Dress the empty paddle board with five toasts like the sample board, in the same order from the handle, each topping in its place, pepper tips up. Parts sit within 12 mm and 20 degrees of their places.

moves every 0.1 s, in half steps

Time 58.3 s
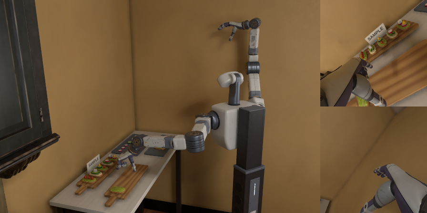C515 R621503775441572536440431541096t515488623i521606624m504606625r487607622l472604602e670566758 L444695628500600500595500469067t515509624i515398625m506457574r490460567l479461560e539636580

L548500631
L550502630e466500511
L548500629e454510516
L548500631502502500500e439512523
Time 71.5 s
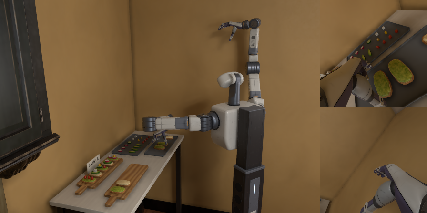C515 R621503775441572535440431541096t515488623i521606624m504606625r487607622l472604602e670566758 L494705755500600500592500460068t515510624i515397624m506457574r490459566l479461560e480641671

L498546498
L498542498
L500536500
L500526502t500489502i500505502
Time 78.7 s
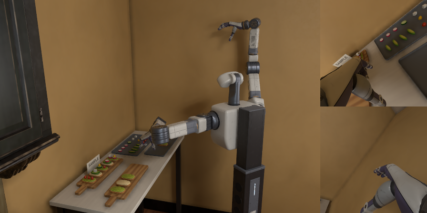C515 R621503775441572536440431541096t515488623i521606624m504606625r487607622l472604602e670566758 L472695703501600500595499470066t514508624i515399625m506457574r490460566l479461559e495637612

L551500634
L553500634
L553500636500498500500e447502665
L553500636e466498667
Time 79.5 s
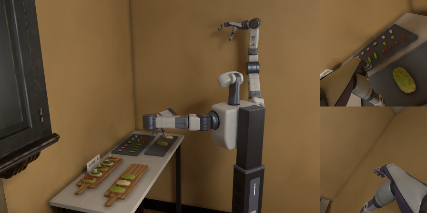C515 R621503775441573535440431541096t515488623i521606624m504606625r487607622l472604602e670566758 L495695761501600500596499471066t514508624i515399625m506457574r490460566l479461559e480638675

L553500636e538502639
L553504634e549502633
L554510632
L552524628
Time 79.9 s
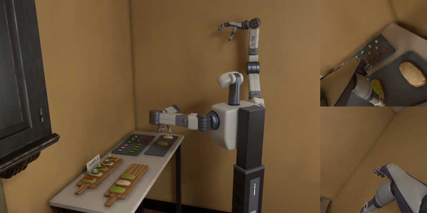C515 R621503775441573535440431541096t515488623i521606624m504606625r487607622l472604602e670566758 L504696784501600499596499471066t514508624i515399625m506457574r490460566l479461559e490639703

L549534625
L540540604
L531536579502500502500
L518524545
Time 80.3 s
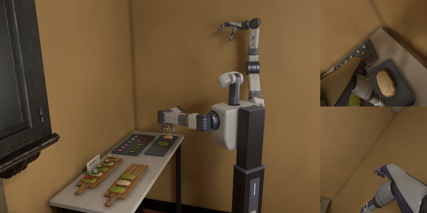C515 R621503775441573535440431541096t515488623i521606624m504606625r487607622l472604602e670566758 L513703805501600499596499471066t515508624i515399625m506457574r490460566l479461559e504644722

hold
L498502500
hold
hold
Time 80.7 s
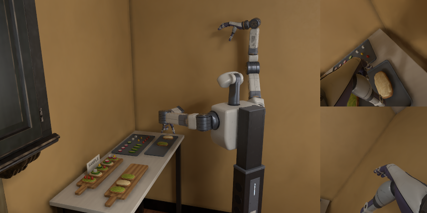C515 R621503775441572535440431541096t515488623i521606624m504606625r487607622l472604602e670566758 L513704807500600500596500471066t514508624i515399625m506457574r490460566l479461559e506645723

L500520500500498500500t500504499i500495499e502500502
L500540498
L500548498500498500500
L498546498
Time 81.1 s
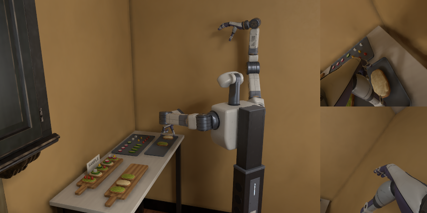C515 R621503775441572535440431541096t515488623i521606624m504606625r487607622l472604602e670566758 L513711807500600500596500472071t514512623i515394623m506457574r490460566l479461559e507647724

L498536500
L500528500t500493501i500510502
L502514500t500487501i500512502
Lt501486501
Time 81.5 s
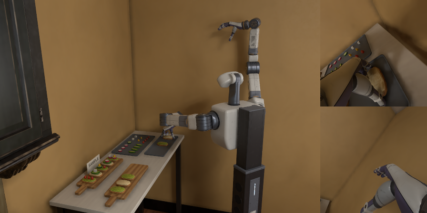C515 R621503775441573535440431541096t515488623i521606624m504606625r487607622l472604602e670566758 L513716807500600500596500472062t514507624i515402625m506457574r490460566l479461559e508650724

Lt501494501
L498502500500498500500t500501500i500506501m500500499r500500499l500500499
Lm500500497r500500497l500500498
Lt499498501i500507501l500500498
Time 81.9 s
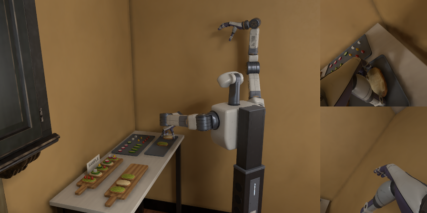C515 R621503775441572535440431541096t515488623i521606624m504606625r487607622l472604602e670566758 L513716807500600500596500473060t515506624i515404625m506456573r490460565l478461558e508650724

Lt500495501m500500497r500500497l501500498
hold
L502494500
L500486500
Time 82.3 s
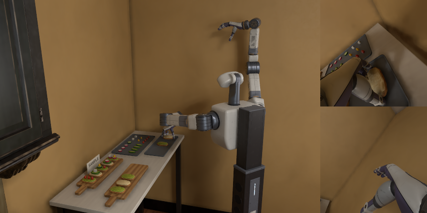C515 R621503775441572535440431541096t515488623i521606624m504606625r487607622l472604602e670566758 L513715807500600500596500473059t514505625i515406625m506456570r490460562l479461556e508650724

L498470500
L500456498
L496430489
L488414472e468452474
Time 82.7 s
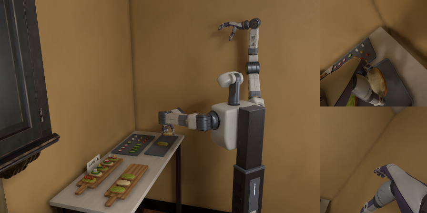C515 R621503775441572535440431541096t515488623i521606624m504606625r487607622l472604602e670566758 L513705806500600500596500473059t514505625i515406625m506456570r490460562l479461556e506646723

L473424432e443452445
L460448396500502500500
L449476374
L445492366t500497501m500500499r500499499l500499499
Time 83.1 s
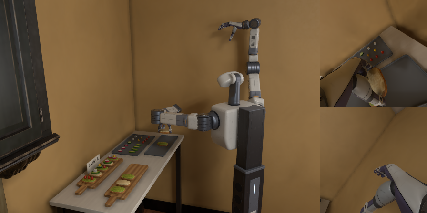C515 R621503775441572535440431541096t515488623i521606624m504606625r487607622l472604602e670566758 L504695786500600501596501472059t514505625i515406625m506456570r490460562l479461556e492639707

L445500365
L447502364e447492364
L447502368e458490360
L447502366498502498500e471494355
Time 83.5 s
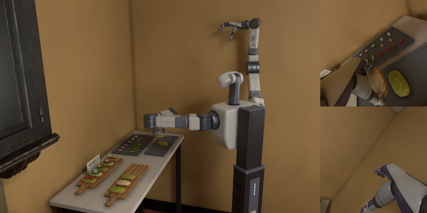C515 R621503775441573535440431541096t515488623i521606624m504606625r487607622l472604602e670566758 L493695759500600501596500472059t514506625i515406625m506456569r490459562l479460555e481638681

L447502364e485500350
L447500366e495494344
L447500366
L447500366
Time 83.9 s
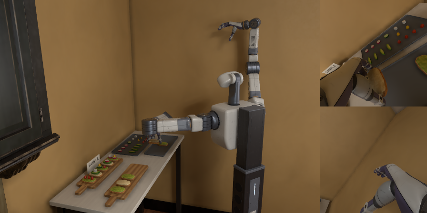C515 R621503775441572535440431541096t515488623i521606624m504606625r487607622l472604602e670566758 L483696732500600500596500471059t514506625i515406625m506456569r490459562l479460555e480637649

L447500366
L447500366
L447500366500502500500
L447502366
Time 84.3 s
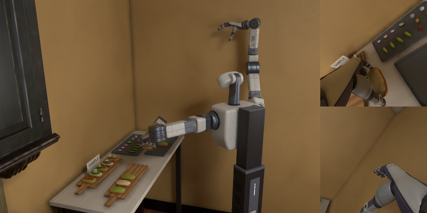C515 R621503775441572535440431541096t515488623i521606624m504606625r487607622l472604602e670566758 L473696708501600500596499471059t514506625i515406625m506456569r490459562l479460555e491637618

L447500366e598494373
L447500366e603496390
L447502366e605496406
L447508366e600492424
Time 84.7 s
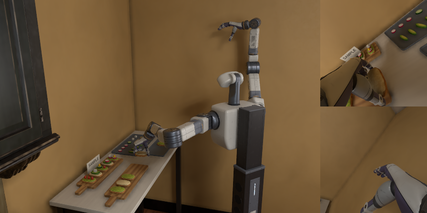C515 R621503775441572535440431541096t515488623i521606624m504606625r487607622l472604602e670566758 L463696681501600500595499470059t514506625i515406625m506456569r490459562l479460555e512636595

L448520370e588486441
L449530376e571490458
L459534394500502500500
L469534421
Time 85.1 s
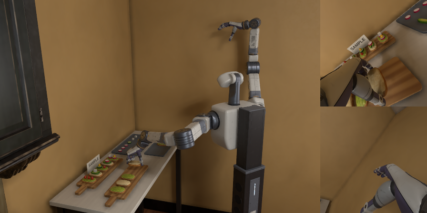C515 R621503775441572535440431541096t515488623i521606624m504606625r487607622l472604602e670566758 L452702655501600501595499469059t514506625i515406625m506456569r490459562l479460555e526634586

L482522455
hold
hold
hold
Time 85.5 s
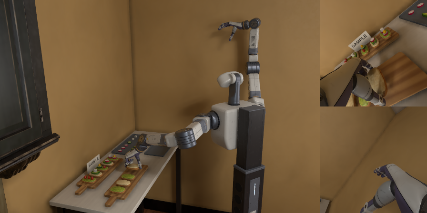C515 R621503775441573535440431541096t515488623i521606624m504606625r487607622l472604602e670566758 L451704651501600500595499469059t514506625i515406625m506456569r490459562l479460555e528633585

hold
L498512500498500502500
L498526502
L498532502
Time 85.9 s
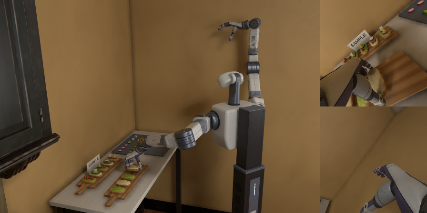C515 R621503775441572535440431541096t515488623i521606624m504606625r487607622l472604602e670566758 L451707652500600500595500469059t514506625i515406625m506456569r490459562l479460555e528634585

L498530502
L500524500
L500518500t500497500i501503500
L500510500t500499500i500501500
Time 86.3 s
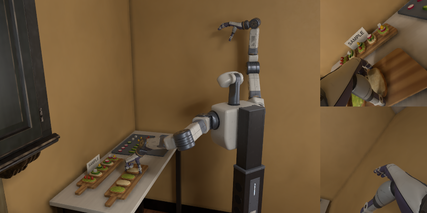C515 R621503775441572535440431541096t515488623i521606624m504606625r487607622l472604602e670566758 L450712652500600500595500469059t514506625i515406625m506456569r490459562l479460555e526635586

L500504500t500501500i500499500
Lt500503499i500497500
Lt500504499i500496500
Lt500503499i500493499m500500501r500500501l500500501
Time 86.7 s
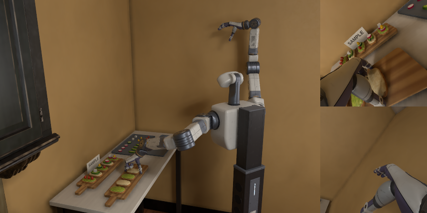C515 R621503775441572535440431541096t515488623i521606624m504606625r487607622l472604602e670566758 L450712652500600500595500469065t514510624i515402625m506456569r490459562l479460555e526636586

Lt501500500m500500503r500500502l500500502
Li500497500m500500504l500501503
Lr500500502
Lm500500502r500500502l501501502
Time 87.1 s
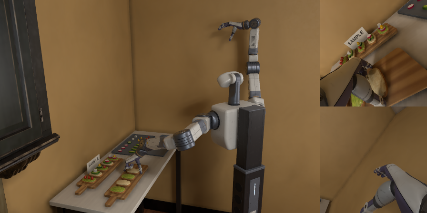C515 R621503775441572535440431541096t515488623i521606624m504606625r487607622l472604602e670566758 L450712652500600500595500469067t515509624i515397625m506457573r490459564l478460558e526636586

hold
Lm500500501r500501501
L500498500t500501500
L500492500
L500484500
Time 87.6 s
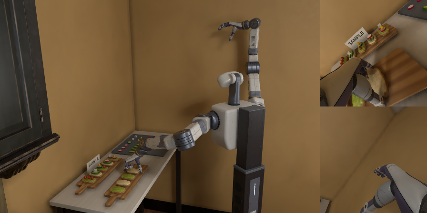C515 R621503775441572535440431541096t515488623i521606624m504606625r487607622l472604602e670566758 L450711652500600500595500469067t515510624i515398625m506457574r490460566l479461559e526635586

L500470500e511496494
L502456502
L508440517
L516434537
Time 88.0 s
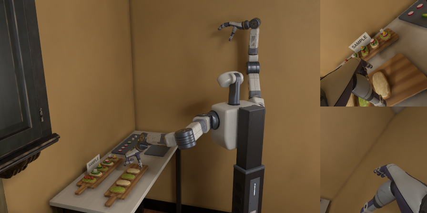C515 R621503775441572535440431541096t515488623i521606624m504606625r487607622l472604602e670566759 L451703653500600500595500469067t515509624i515398625m506457574r490460566l479461559e528633585

L530446573500502500500
L542468603e452508524
L548488623e429516540
L549496625e417516552
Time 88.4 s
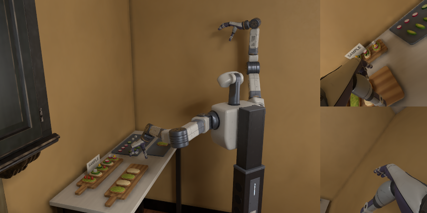C515 R621503775441572536440431541096t515488623i521606624m504606625r487607622l472604602e670566758 L460695674499600500595500469067t515509624i515398625m506457574r490460566l479461559e519634589

L549500627500502500500e408512567
L551502624e404512580
L551500626
L550500622
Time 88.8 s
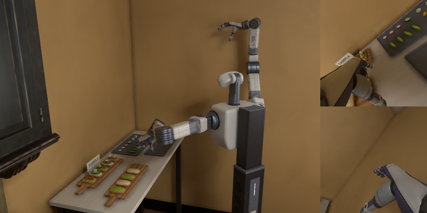C515 R621503775441572536440431541096t515488623i521606624m504606625r487607622l472604602e670566758 L469695696499600500595501468067t515509624i515398625m506457574r490460566l479461559e501636605

L551500624
L551502624500502500500
L551502624
L553502624
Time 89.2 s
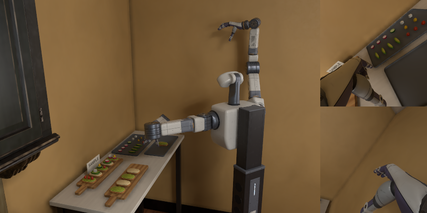C515 R621503775441573536440431541096t515488623i521606624m504606625r487607622l472604602e670566758 L480695723499600500594501467067t515509624i515398625m506457574r490460566l479461559e485637631

L553500626
L551500624500502500500e475504652
L551506624e488504648
L550514622e499504639
